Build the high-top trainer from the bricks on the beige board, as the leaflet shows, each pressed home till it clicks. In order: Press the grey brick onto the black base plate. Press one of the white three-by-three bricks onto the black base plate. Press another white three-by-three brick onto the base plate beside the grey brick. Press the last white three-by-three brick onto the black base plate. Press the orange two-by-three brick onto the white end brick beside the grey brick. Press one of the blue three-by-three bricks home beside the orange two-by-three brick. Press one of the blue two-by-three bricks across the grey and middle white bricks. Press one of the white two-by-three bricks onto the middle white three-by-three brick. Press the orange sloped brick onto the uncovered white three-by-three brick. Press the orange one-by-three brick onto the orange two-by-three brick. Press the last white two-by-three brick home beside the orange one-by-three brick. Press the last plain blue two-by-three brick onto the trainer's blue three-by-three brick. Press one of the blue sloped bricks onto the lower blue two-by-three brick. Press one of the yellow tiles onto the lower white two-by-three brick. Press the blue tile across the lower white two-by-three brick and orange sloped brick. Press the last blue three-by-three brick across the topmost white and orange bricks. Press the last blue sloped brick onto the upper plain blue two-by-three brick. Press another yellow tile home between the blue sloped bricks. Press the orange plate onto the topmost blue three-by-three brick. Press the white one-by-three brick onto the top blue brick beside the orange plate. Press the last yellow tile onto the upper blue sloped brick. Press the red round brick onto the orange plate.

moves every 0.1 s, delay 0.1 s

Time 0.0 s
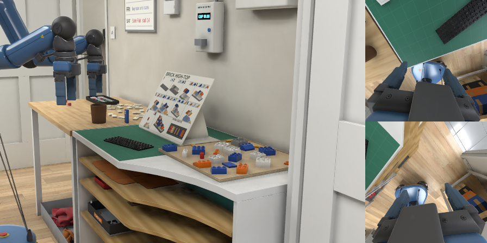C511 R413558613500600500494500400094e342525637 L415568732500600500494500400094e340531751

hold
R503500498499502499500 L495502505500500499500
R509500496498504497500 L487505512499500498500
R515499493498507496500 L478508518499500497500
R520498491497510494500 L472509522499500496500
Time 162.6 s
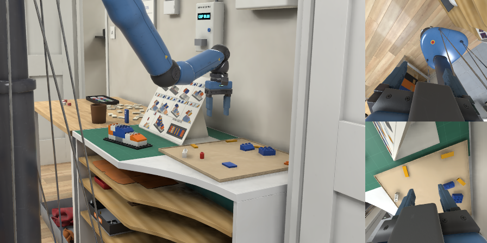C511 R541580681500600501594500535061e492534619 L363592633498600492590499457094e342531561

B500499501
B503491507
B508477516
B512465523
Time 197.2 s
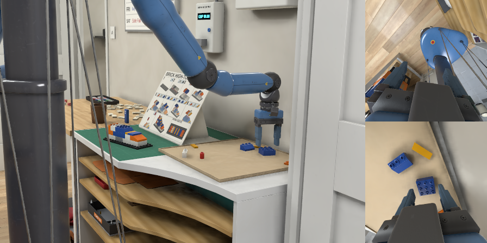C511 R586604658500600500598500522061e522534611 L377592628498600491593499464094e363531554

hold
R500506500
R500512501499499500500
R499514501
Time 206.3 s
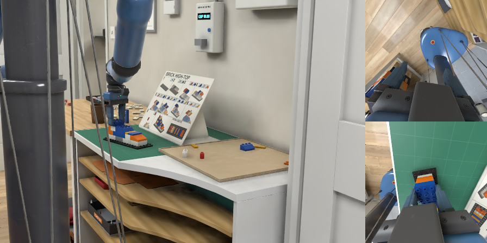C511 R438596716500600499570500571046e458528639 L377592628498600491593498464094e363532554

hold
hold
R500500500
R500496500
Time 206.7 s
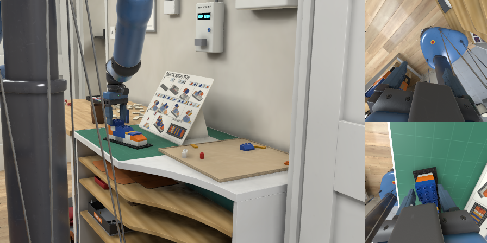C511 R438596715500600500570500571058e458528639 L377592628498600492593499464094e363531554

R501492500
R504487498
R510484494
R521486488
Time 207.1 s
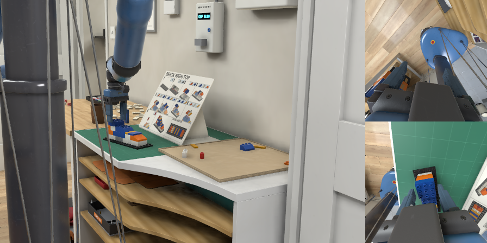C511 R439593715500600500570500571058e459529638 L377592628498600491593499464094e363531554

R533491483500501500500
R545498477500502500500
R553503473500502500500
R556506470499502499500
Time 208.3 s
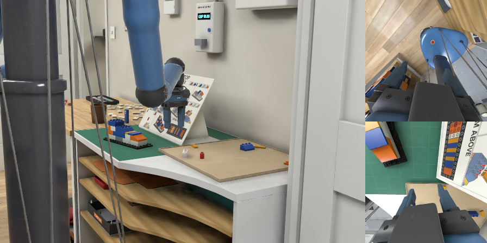C511 R502594683500600500575500566058e483549607 L377592628498600491593499464094e363531554

R557506472499503499500
R559506478500503499500
R560506486500503499500
R562506494500504500500
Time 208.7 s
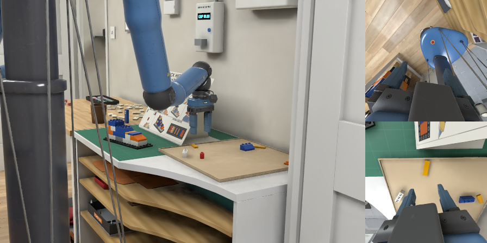C511 R528596672501600500578500563058e490550602 L377592628498600491593498464094e363531554

R563506500500505500500
R561506504500505500500
R557507505500505500500
R546508504500504499500
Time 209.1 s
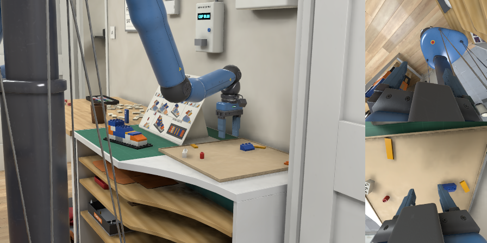C511 R554599671500600500582501558058e503544610 L377592628498600491593499464094e363531554

R534509504501503499500
R519508503
R508505501500501499500
R502503501
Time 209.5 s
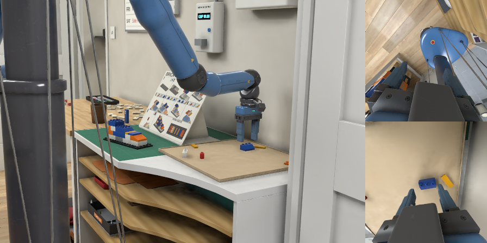C511 R570604672499600500584500554058e514536616 L377592628498600491593499464094e363531554

hold
hold
hold
hold
R499503501
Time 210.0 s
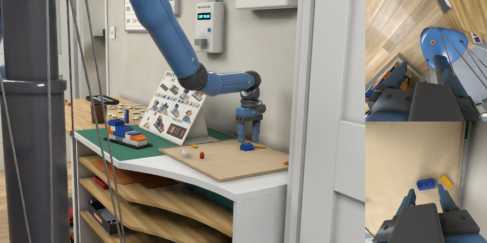C511 R570604673500600500584500554058e514536616 L377592628498600491593499464094e363531554

R499507501
R499512501501499501500
R500515500
R500512500500500500500
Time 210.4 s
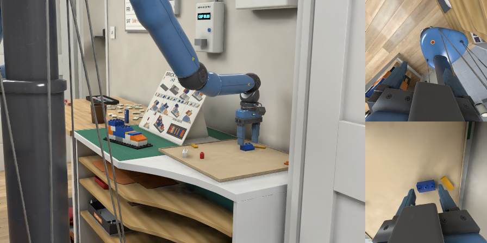C511 R570608673499600501584500554058e515535617 L377592628498600491593499464094e363531554

R500508500
hold
hold
R500499500500500500460
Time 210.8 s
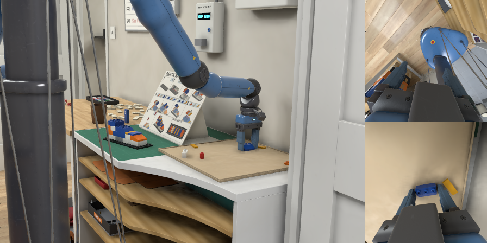C511 R570611673500600500584500554058e515535617 L377592628498600491593499464094e363531554

R500500500500500500460
R500500500500500500460
hold
hold
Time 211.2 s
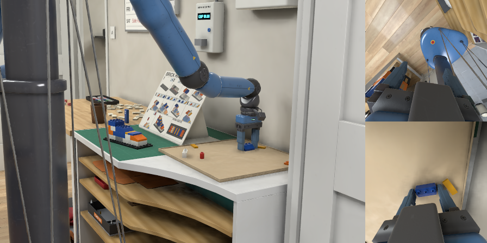C511 R570611673500600500584500554047e515535617 L377592628498600491593499464094e363531554

R500499500500500500460
R500499500500500500490
R500497500500500500490
R500494500500500500490
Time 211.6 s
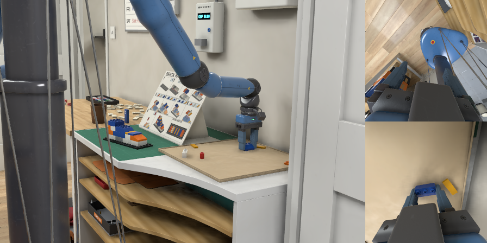C511 R570611673500600500584500554047e515535617 L377592628498600491593499464094e363531554

R500488500
R500483500
R499482500
R499483499
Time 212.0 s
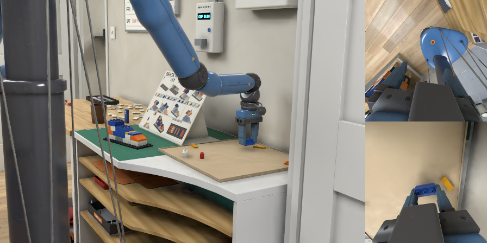C511 R570604673500600501584500554047e514536616 L377592628498600491593499464094e363531554

R500487499
R500492500
R500496501
hold
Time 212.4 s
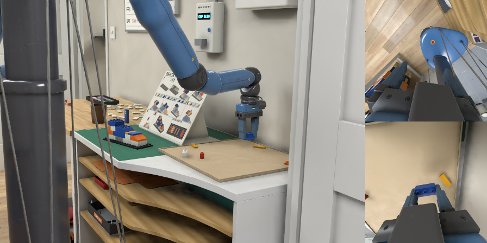C511 R570600673500600500584500554047e514536616 L377592628498600491593499464094e363531554

hold
hold
R493499501
R484498502500499500500
R470496505500498500500
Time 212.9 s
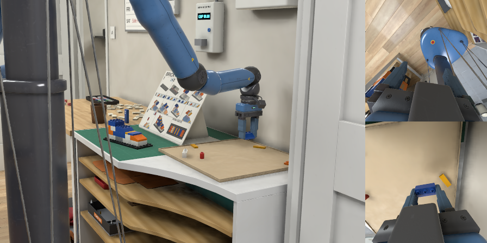C511 R568600673500600500584500554047e512538615 L377592628498600491593499464094e363531554

R457495507500497500500
R446494509500497500500
R440494510500497500500
R437494510500496501500
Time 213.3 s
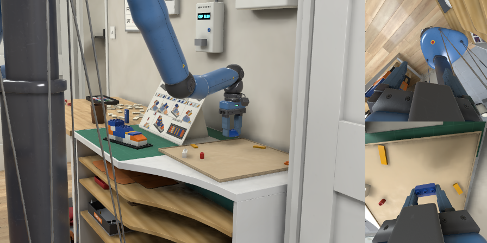C511 R551598676500600501582500557047e503543612 L377592628498600491593499464094e363531554

R436493511500496501500
R437493511500496501500
R437493512500496501500
R437494514500497501500
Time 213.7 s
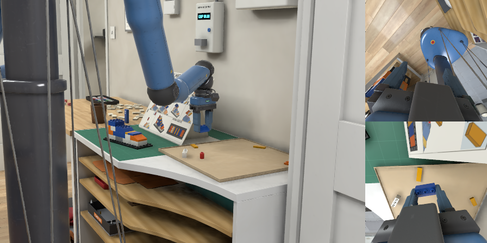C511 R523595680500600501578499562047e490548608 L377592628498600491593499464094e363531554

R437494516500497501500
R439494520500497501500
R440494523500497501500
R440495526500497501500
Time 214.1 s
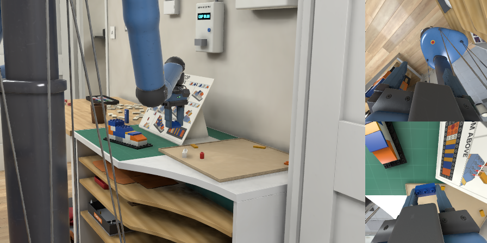C511 R493592688500600501575500566047e480548611 L377592628498600491593499464094e363531554

R441495527500497500500
R441494527
R441495526500498501500
R446498524500497501500
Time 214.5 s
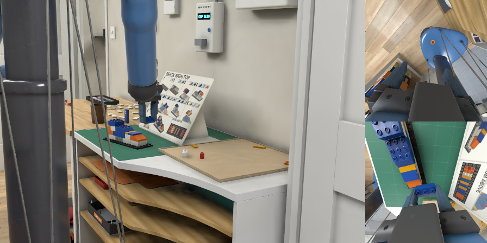C511 R466590699500600500573500569047e471543621 L377592628498600491593499464094e363531554

R454501521
R466506515501499501500
R478509509
R490510505
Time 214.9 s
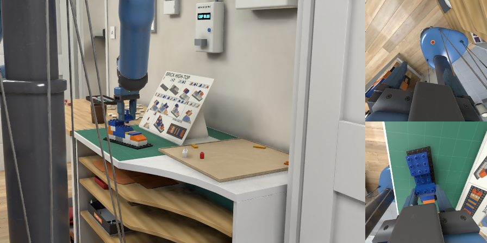C511 R448591706500600500571500571047e464538628 L377592628498600491593499464094e363531554

R498507502
R501504500
hold
hold
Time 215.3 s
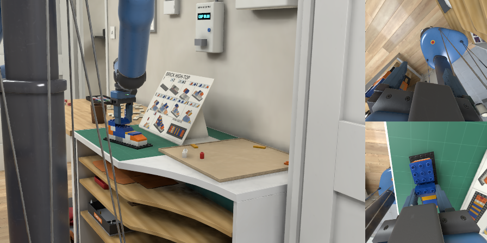C511 R447594707499600501571500571047e464538628 L377592628498600491593499464094e363531554

R500500500
hold
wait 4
R498502503499499499500
R496504505
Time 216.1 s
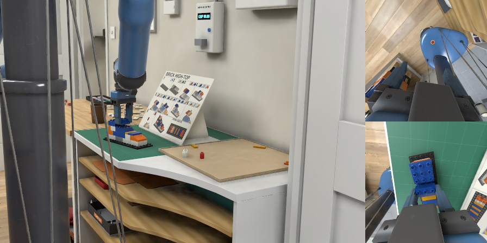C511 R446595707500600500570500571047e464537629 L377592628498600491593499464094e363531554

R497504504
R499503501
R500503499
R500503499
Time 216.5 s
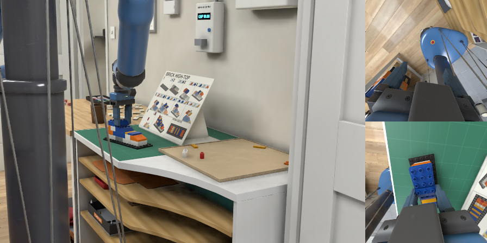C511 R446596708500600500570500571047e463536630 L377592628498600491593499464094e363531554

R500502500
hold
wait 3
R500504500
R500506500
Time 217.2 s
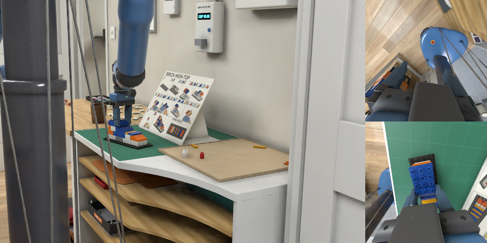C511 R446596708500600500570500571047e463536631 L377592628498600491593499464094e363531554

R500508500
R500510500
R500512500
R500512500
